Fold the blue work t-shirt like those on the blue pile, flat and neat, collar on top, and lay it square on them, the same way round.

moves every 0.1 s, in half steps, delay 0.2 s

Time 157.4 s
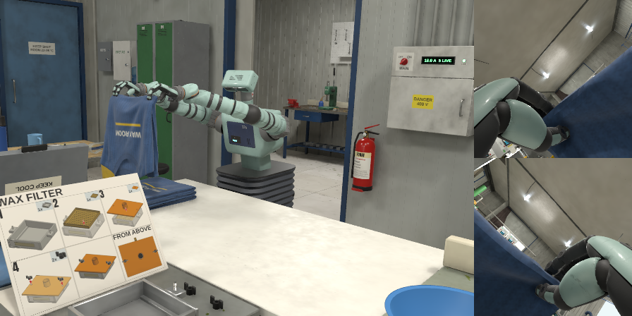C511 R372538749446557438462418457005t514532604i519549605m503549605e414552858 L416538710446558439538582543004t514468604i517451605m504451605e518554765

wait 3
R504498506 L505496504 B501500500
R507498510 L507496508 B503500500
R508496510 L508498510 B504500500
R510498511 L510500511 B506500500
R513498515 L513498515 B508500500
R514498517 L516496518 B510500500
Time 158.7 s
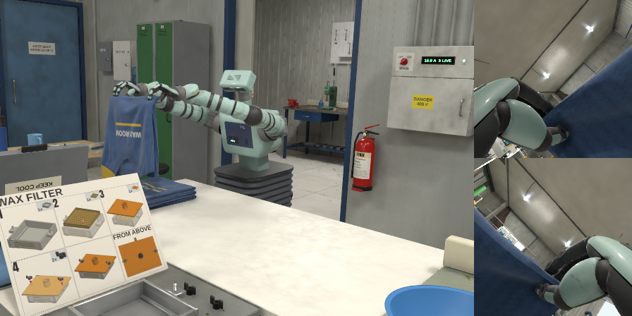C511 R372538749446557438462418457005t514532604i519549605m503549605e407553859 L416538711446557439538582543004t514468604i517451605m504451605e520555758

R520498523e491496520 L522498523 B515500500
R521498525 L521498525 B515500500
R524494529 L523496526e516496494 B516500500
R524494529 L524494529 B516500500
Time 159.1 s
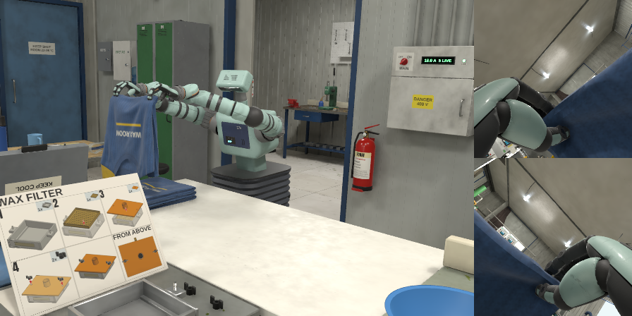C511 R372539749446557438462418457005t514532604i519549605m503549605e399552859 L416539711446557439538582543004t514468604i517451605m504451605e520556751

R523498526 L523496526 B516500500
R521498525 L524498524 B515500500
R520496523 L522498523 B515500500
R520496523 L520496523 B514500500
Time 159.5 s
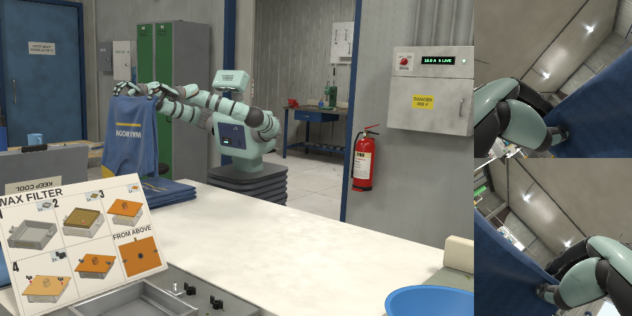C511 R373538750446557438462418457005t514532604i519549605m503549605e392552858 L416538711446557439538582543004t514468604i517451605m504451605e520555744

R520496523 L519494522 B513500500
R517496521 L517496521 B511500500
R516496518 L517496521 B510500500
R515496516 L514496517 B509500500
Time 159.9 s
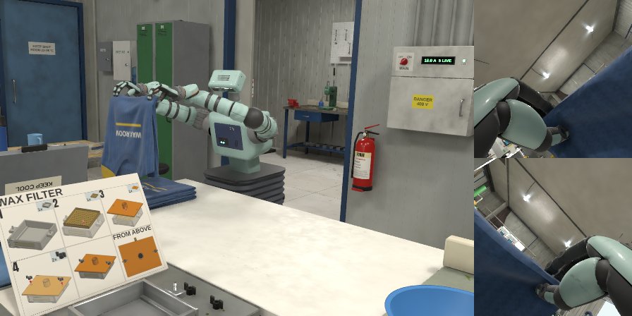C511 R373538749446557438462418457005t514532604i519549605m503549605e386552857 L416539710446557439538582543004t514468604i517451605m504451605e520556738

R512496512 L512496512 B507500500
R508496510 L509496509 B505500500
R507496510 L507496508 B504500500
hold
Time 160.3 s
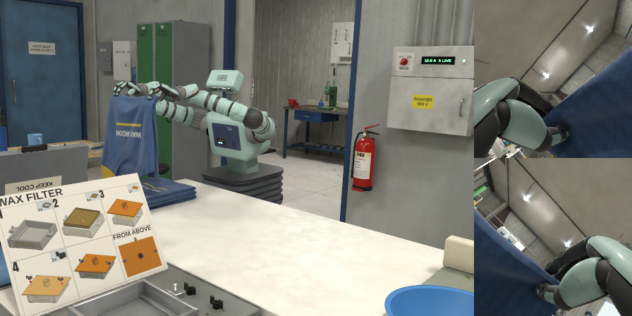C511 R372538749446557438462418457005t514532604i519549605m503549605e383552856 L416539711446558439538582543004t514468604i517451605m504451605e519556735

R503496503
hold
hold
hold
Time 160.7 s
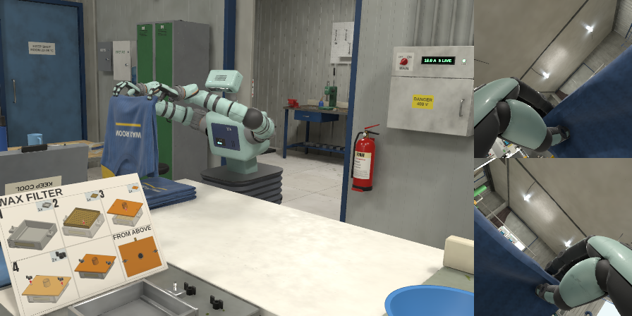C511 R372538750446557438462418457005t514532604i519549605m503549605e382552856 L416538711446558439538582543004t514468604i517451605m504451605e519556734

hold
hold
hold
hold
hold
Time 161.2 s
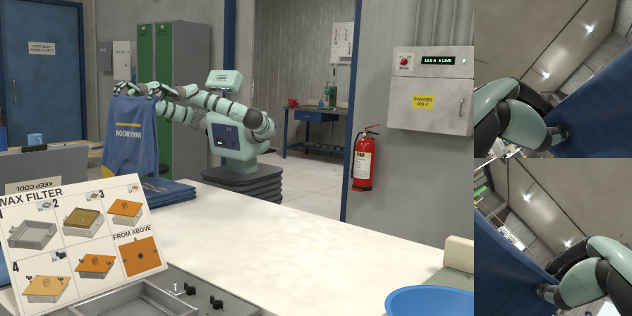C511 R372538750446557438462418457005t514532604i519549605m503549605e382552856 L416539710446558439538582543004t514468604i517451605m504451605e519556734

hold
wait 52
R501496503503500499500 L501496503503500499500
R501496503504500495500 L501496503504500495500
R502496501508500493500 L502494501508500493500
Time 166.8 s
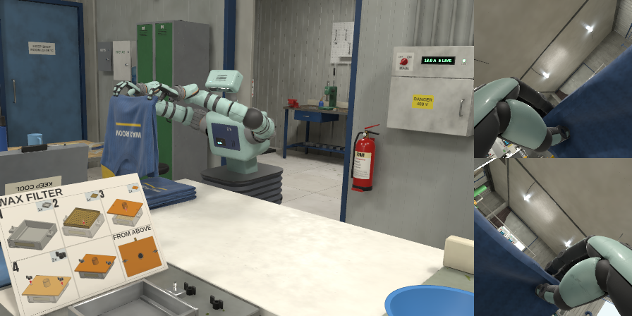C511 R372538750446558439461419457005t514532604i519549605m503549605e382552856 L416539711446558439538581544004t514468604i517451605m504451605e519556734

R502494501511500490500 L502494501511500490500
R502494501514500489500 L502494501514500489500
R500494500517500486500 L500494500516500485500
R498494499518500484500 L500492500516500483500
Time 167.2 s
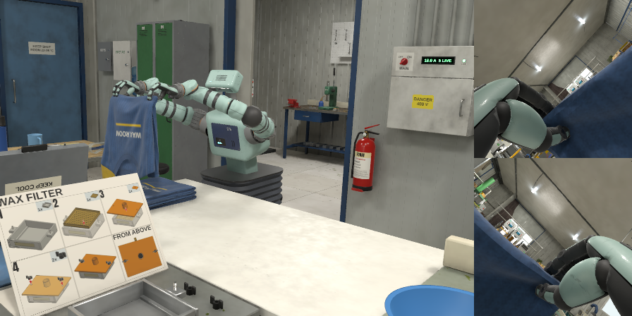C511 R372538749450565443457424451005t514532604i519549605m503549605e383550855 L416538710450565443543576549004t514468604i517451605m504451605e518554735

R500494500517500486500 L500494500518500484500
R500494500517500486500t500517493 L500494500517500486500
R501494498516500483500 L500494500517500486500
R499494497516500483500 L501492498518500484500
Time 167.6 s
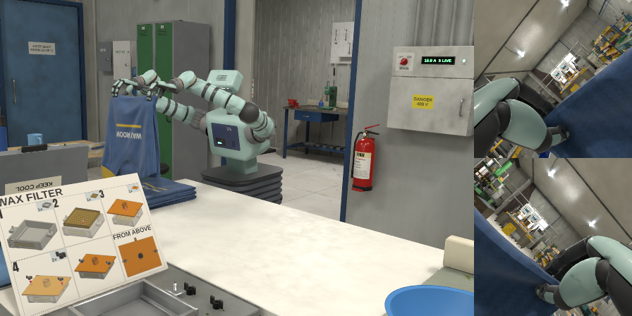C511 R372538749458578453449437442004t514531604i519548605m504549604e386546852 L416539710459578453552563559004t514468604i517452605m504451605e515550737

R499494497518500484500 L498494499516500483500m500505498
R498494499518500484500 L500494500516500483500
R500494500517500486500 L500496500518500484500
R500496500517500486500 L500494500517498486500
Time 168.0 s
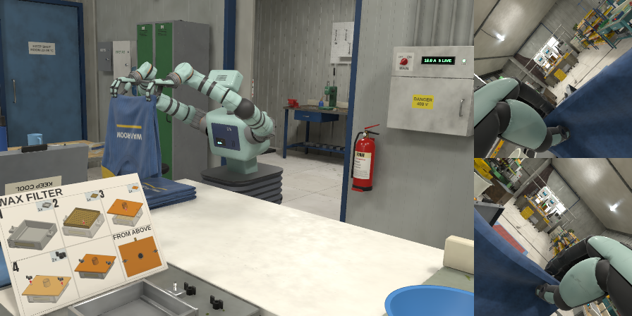C511 R372538748469588464441453434004t514531604i519548605m504549604e390543847 L415538709469588464558547566004t514469604i517452605m504452605e510546740

R500496500517500486500 L501494498516498485500
R498494499517500486500 L501494498516500483500
R499494497518500484500 L498496499518500484500
R499494497518500484500 L498496499517500486500m500505498
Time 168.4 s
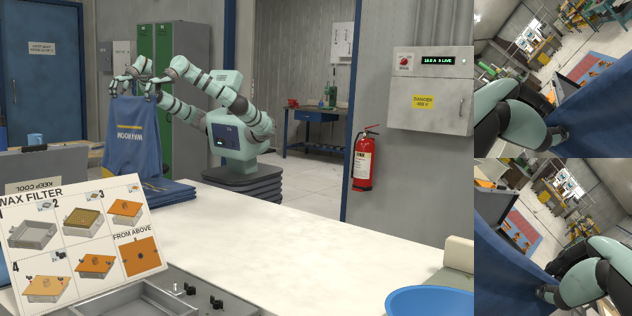C511 R371538748481596478437471428004t514531604i519548605m504549604e398540839 L415538709481596479563528572004t514469604i517452605m504452605e501542747

R500496500515500487500 L500496500516500485500
R501498503510500492500 L502494501512500488500
R503500508e587486454 L503496503508498493500e447476572
R506500511503502499500 L508500506
